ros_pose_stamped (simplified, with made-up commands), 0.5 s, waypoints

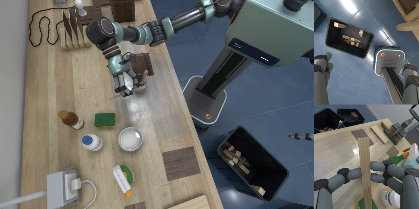R 611 -348 224, 33 74 -59, 86 2 51, 12, tips 0 -16 129, 12 13 130, -12 13 130. L 411 361 184, 0 0 -100, 0 -100 0, 126, tips 0 75 145, 12 -74 147, -12 -74 147. Camera 811 -185 750, -36 -11 -92, -50 86 9
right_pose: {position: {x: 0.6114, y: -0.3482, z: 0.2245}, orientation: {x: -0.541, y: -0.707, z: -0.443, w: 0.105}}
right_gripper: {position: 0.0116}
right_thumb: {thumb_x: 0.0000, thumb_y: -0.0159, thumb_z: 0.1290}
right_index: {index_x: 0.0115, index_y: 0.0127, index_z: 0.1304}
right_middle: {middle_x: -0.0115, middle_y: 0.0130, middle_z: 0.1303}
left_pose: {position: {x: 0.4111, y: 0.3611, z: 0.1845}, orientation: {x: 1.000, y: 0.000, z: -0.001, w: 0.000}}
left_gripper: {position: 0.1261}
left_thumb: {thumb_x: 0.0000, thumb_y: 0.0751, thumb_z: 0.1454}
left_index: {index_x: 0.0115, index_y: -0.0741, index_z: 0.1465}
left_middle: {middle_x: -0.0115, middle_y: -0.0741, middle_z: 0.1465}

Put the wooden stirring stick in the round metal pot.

right_pose: {position: {x: 0.5360, y: -0.3910, z: 0.2384}, orientation: {x: -0.574, y: -0.555, z: -0.522, w: 0.301}}
right_gripper: {position: 0.0000}
right_thumb: {thumb_x: 0.0000, thumb_y: -0.0111, thumb_z: 0.1269}
right_index: {index_x: 0.0115, index_y: 0.0086, index_z: 0.1285}
right_middle: {middle_x: -0.0115, middle_y: 0.0097, middle_z: 0.1286}
left_pose: {position: {x: 0.4110, y: 0.3610, z: 0.1845}, orientation: {x: 1.000, y: 0.000, z: 0.000, w: 0.000}}
